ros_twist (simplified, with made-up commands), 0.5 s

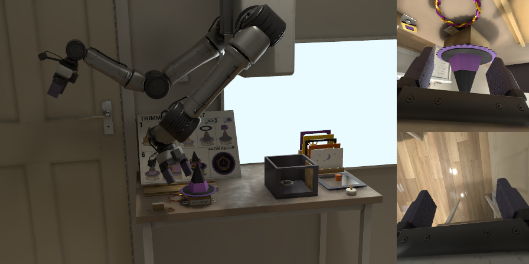R 725 -170 411, 50 0 -87, 0 -100 0, 94. L 288 -31 90, -37 37 -85, -76 -64 5, 82. Base. Camera 399 1548 628, -11 -97 -23, -99 13 -3

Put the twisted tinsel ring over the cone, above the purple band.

right_twist: {linear: {x: 0.000, y: 0.000, z: 0.000}, angular: {x: 0.00, y: 0.00, z: 0.00}}
right_gripper: {position: 0.094}
left_twist: {linear: {x: 0.034, y: -0.010, z: -0.034}, angular: {x: 0.20, y: 0.10, z: 0.42}}
left_gripper: {position: 0.082}
cmd_vel: {linear: {x: 0.000, y: 0.000}, angular: {z: 0.000}}
